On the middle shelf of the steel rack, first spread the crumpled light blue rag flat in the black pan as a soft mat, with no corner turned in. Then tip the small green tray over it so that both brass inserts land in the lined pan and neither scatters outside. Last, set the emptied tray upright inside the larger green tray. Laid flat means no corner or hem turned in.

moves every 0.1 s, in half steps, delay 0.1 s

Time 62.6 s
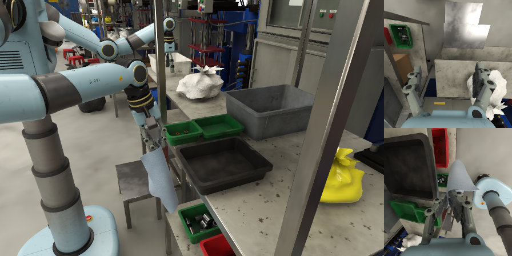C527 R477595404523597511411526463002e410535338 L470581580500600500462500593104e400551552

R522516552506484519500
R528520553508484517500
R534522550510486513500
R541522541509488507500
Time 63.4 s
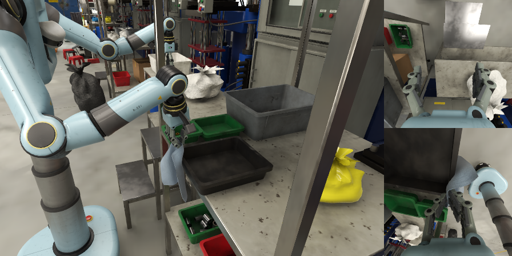C527 R491603421506597525414518452002e419570373 L470581580500600500462500593104e400551552

R561514519503508490500
R558512517501510488500
R548508512499510490500
R535504508499506492500
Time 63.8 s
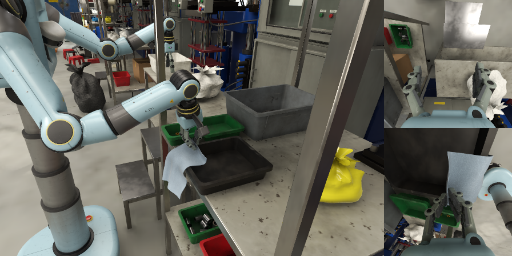C527 R503606425513596526413523457002e424572383 L470581580500600500462500593104e400551552

R518502502
hold
hold
hold
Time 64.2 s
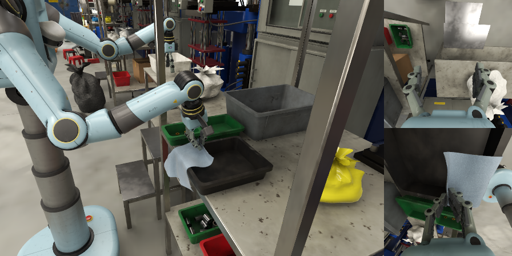C527 R506606426515595526413525459002e425572386 L470581580500600500462500593104e400551552

hold
hold
hold
hold
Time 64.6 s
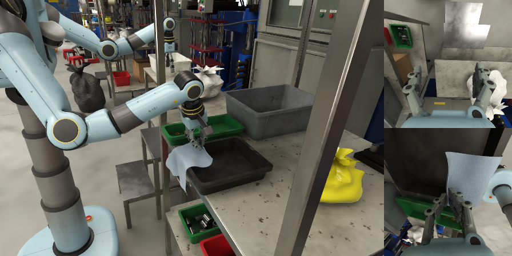C527 R506606426516595526413525459002e425572386 L470581580500600500462500593104e400551552

hold
hold
hold
hold
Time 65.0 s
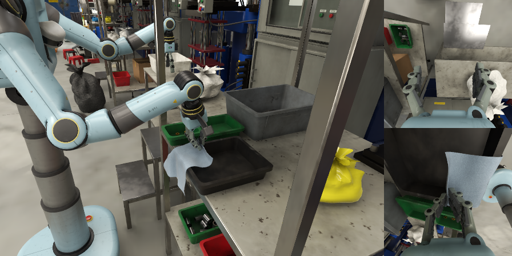C527 R506606426516595526413525459002e425572386 L470581580500600500462500593104e400551552

hold
hold
hold
hold
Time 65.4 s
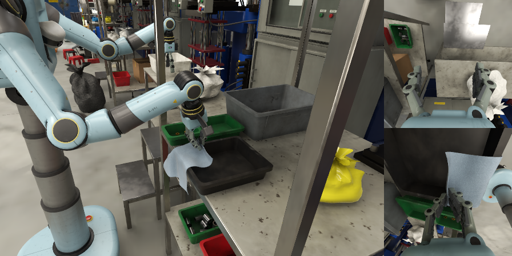C527 R506606426516595526413525459002e425572386 L470581580500600500462500593104e400551552

hold
hold
hold
hold
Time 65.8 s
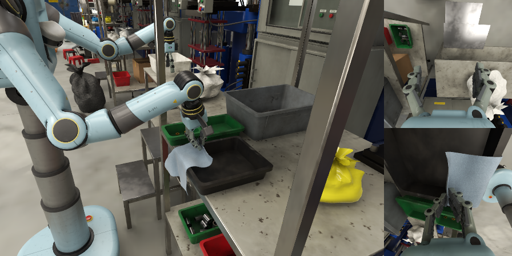C527 R506606426516595526413525459002e425572386 L470581580500600500462500593104e400551552

hold
hold
hold
hold
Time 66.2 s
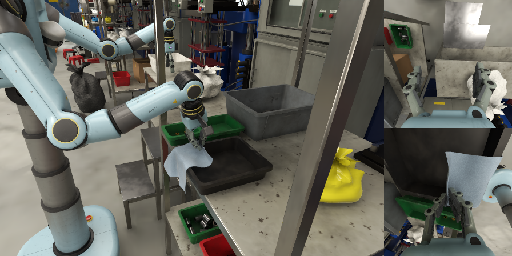C527 R506606426516595526413525459002e425572386 L470581580500600500462500593104e400551552

hold
hold
hold
hold
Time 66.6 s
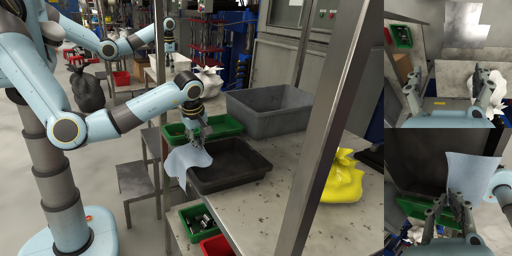C527 R506606426516595526413525459002e425572386 L470581580500600500462500593104e400551552

hold
hold
hold
hold
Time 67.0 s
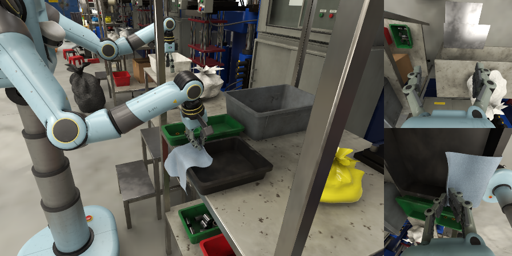C527 R506606426516595526413525459002e425572386 L470581580500600500462500593104e400551552

hold
hold
hold
hold
R504500498498502500500
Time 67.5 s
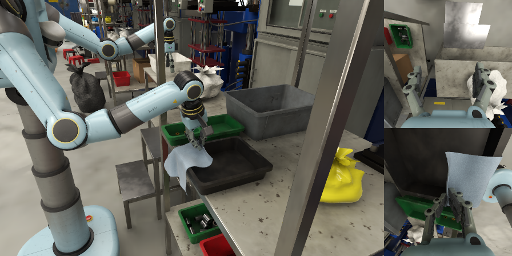C527 R506606426516595526413525459002e425572386 L470581580500600500462500593104e400551552

R511500493
R523500487500502498500
R532500480500502498500
R540500477498504498500
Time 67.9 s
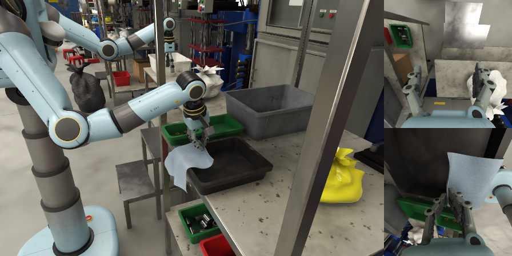C527 R509607425516596525412525459002e427571387 L470581580500600500462500593104e400551552

R544500477498504498500
R546502480498504496500
R546504482497504494500
R547506486
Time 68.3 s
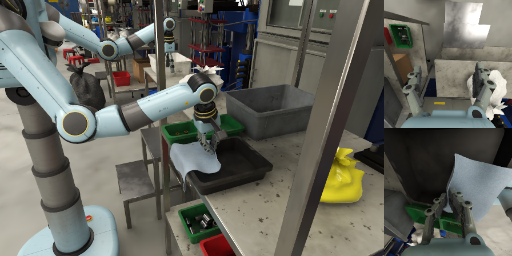C527 R517607420517596524411526461002e432568388 L470581580500600500462500593104e400551552

R547506488497502494500
R541506491497502494500
R536504494497502494500
R524504497500502496500
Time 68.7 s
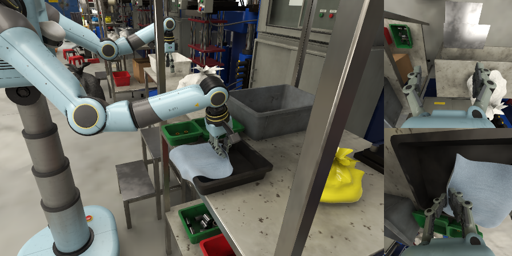C527 R526609418520595522412528462002e437564392 L470581580500600500462500593104e400551552

R516500498
R506500499500502498500
hold
R498500500
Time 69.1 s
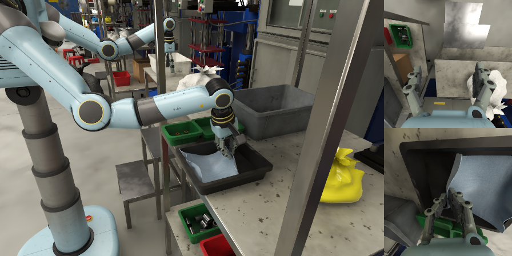C527 R530609417522595521412529463002e439563394 L470581580500600500462500593104e400551552

hold
hold
hold
hold
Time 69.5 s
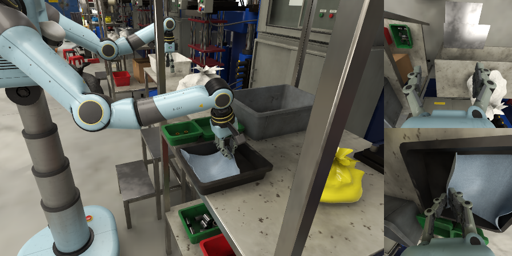C527 R530609417522595521412529463002e439563394 L470581580500600500462500593104e400551552

hold
hold
R502500500
R508502503
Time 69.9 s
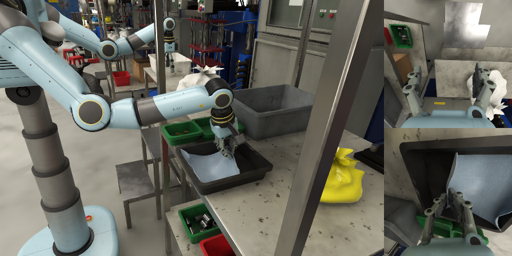C527 R530609417522595521412529463002e439563394 L470581580500600500462500593104e400551552

R515504506500502498500
R528510513498506496500
R538516518497508494500
R545516519499506492500
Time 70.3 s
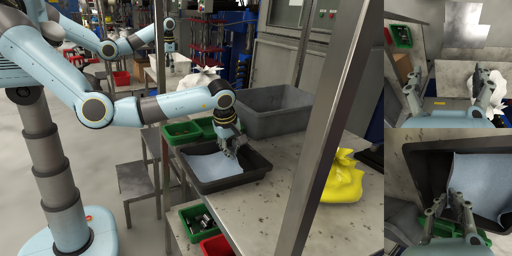C527 R533611418524595520411530465002e441561397 L470581580500600500462500593104e400551552

R542514517499504492500
R532508512499504494500
R521504510499502494500
hold
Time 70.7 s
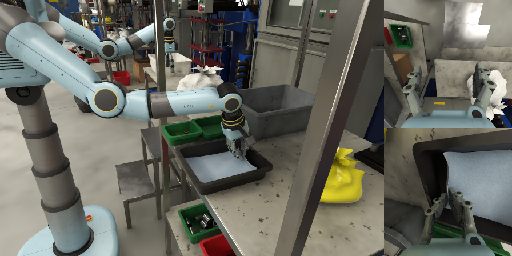C527 R541614422528594519411533467002e446557404 L470581580500600500462500593104e400551552

R502500502500500498500
hold
hold
hold
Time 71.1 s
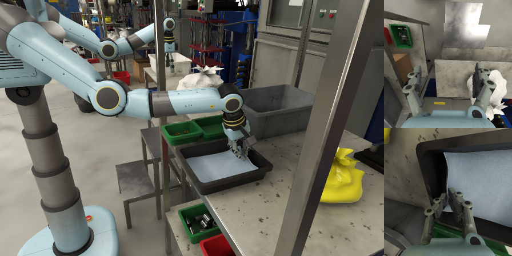C527 R543614422529594518412534467002e447556405 L470581580500600500462500593104e400551552

hold
R500498500500500500523
hold
hold
hold
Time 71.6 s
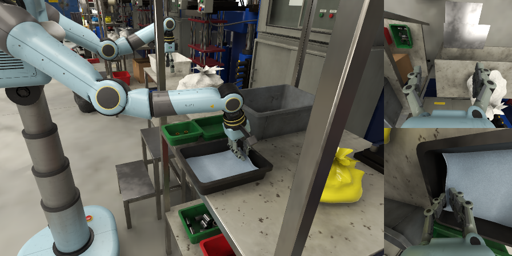C527 R543614422529594518412534467011e447556405 L470581580500600500462500593104e400551552

hold
hold
R502494500
R508486503
R515470504
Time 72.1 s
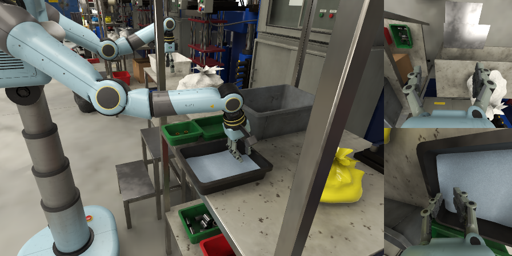C527 R543614422529594518412534467026e447556405 L470581580500600500462500593104e400551552

R515454508
R502442504500500500503
R476438501
R445444496500500500506
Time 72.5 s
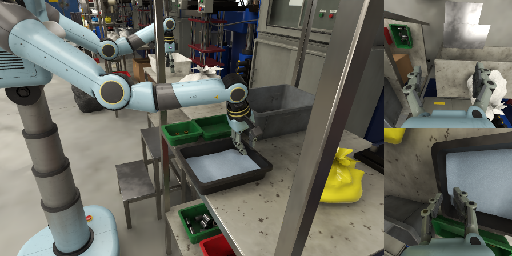C527 R545606424529594519412534467028e449553406 L470581580500600500462500593104e400551552

R417452498
R407462499500500500505
R411468500
R432476500
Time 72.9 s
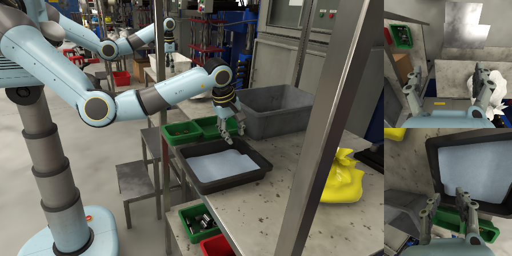C527 R532596423530594518412535468039e440563397 L470581580500600500462500593104e400551552

R454484499
R474492499
R488498499
hold
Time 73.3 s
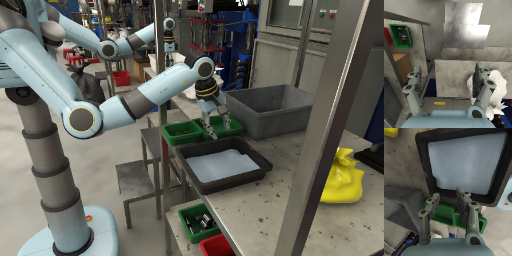C527 R522592423530594518412535468039e434567390 L470581580500600500462500593104e400551552

hold
hold
R494500503502504502500
R491500509504512502500
R484504518510522503500
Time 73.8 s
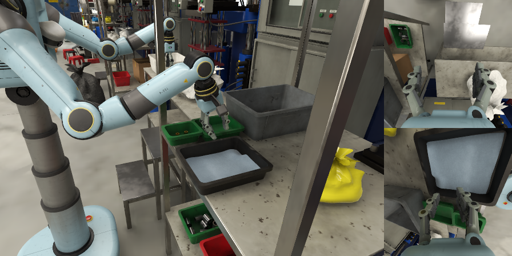C527 R521592423530594518411534469039e434567390 L470581580500600500462500593104e400551552

R477506525515530504500
R471508528517536506500
R471506530519538508500
R471508530519540508500
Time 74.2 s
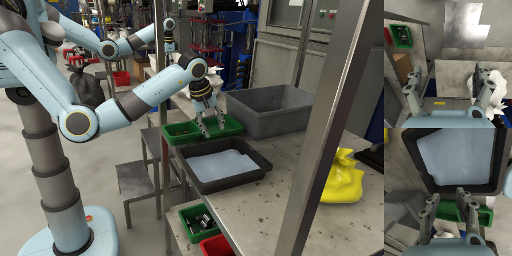C527 R517593428531593520406534489039e431570391 L470581580500600500462500593104e400551552

R471508530519540508500
R469508530519538508500
R471506530519538510500
R471506528521538510500
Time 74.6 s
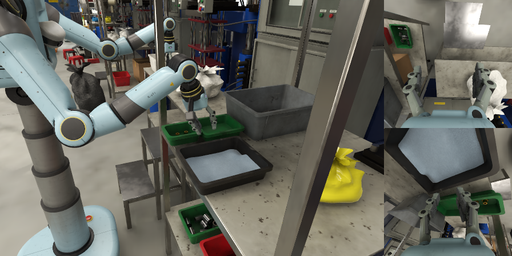C527 R512595434532592524406528519039e426573392 L470581580500600500462500593104e400551552

R471506528521538510500
R469508528521538508500
R469506528521540508500
R469506528521540510500
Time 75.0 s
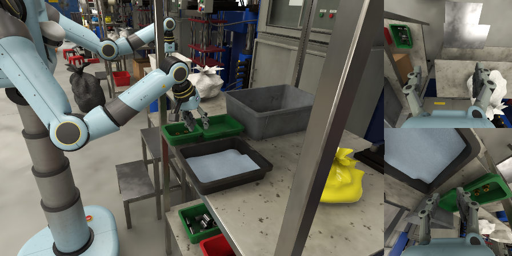C527 R506596439534590527414518547039e421577393 L470581580500600500462500593104e400551552

R469504528521538510500
R471504528521538510500
R469506528523538509500
R471504526523538509500
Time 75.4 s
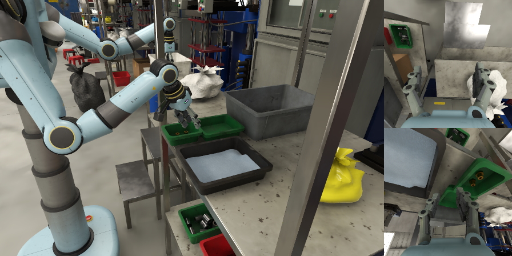C527 R500597445537588531430505571039e415581395 L470581580500600500462500593104e400551552

R469504526523536509500
R471504524521536510500
R472504521521534510500
R480502517517526508500
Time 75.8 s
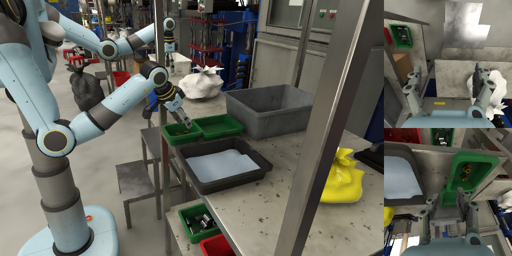C527 R494598450540585534451489586039e408584398 L470581580500600500462500593104e400551552

R487500512511516505500
hold
R496500500502502502500
hold
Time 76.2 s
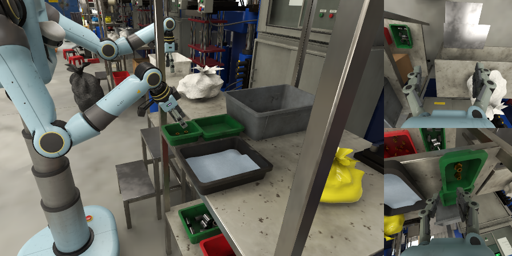C527 R491599453541584535463480591039e405586400 L470581580500600500462500593104e400551552

hold
hold
R500506500
R500518502
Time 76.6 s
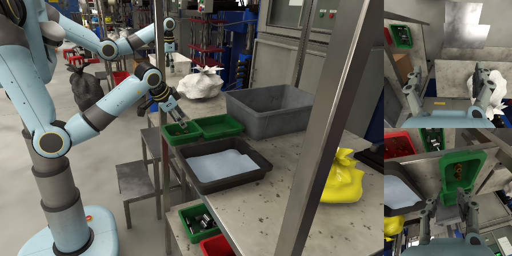C527 R491599453541584536464479591039e405586399 L470581580500600500462500593104e400551552

R498534502500502500500
R496546502
R497552504
R500552504500502500500
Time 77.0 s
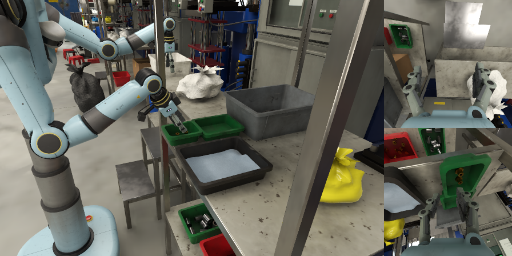C527 R491605453541584536464479591039e402587400 L470581580500600500462500593104e400551552

R505544505
R505538505
R502526504
R500516500
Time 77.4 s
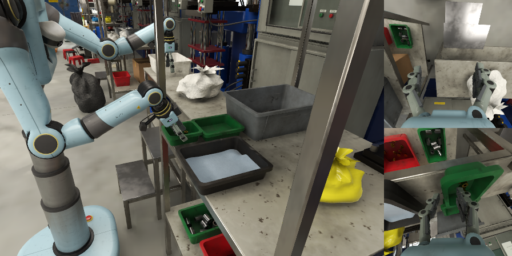C527 R491614454541584535465479591039e399588402 L470581580500600500462500593104e400551552

R500508500
R500502500
hold
R500498500500500498461
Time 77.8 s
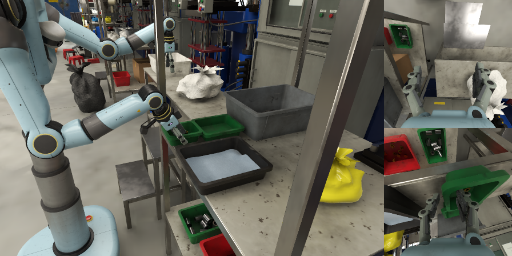C527 R491617454541584535465479591039e398588403 L470581580500600500462500593104e400551552

hold
R498498500500500500500
hold
R500498500
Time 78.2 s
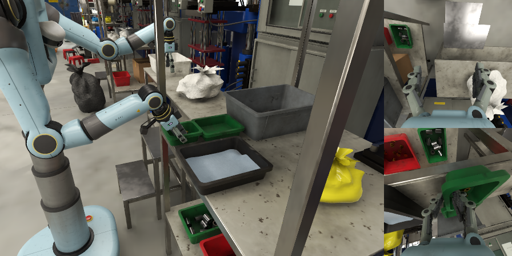C527 R491617454542584535465479591014e398588403 L470581580500600500462500593104e400551552

hold
hold
hold
R498482500
R498464500
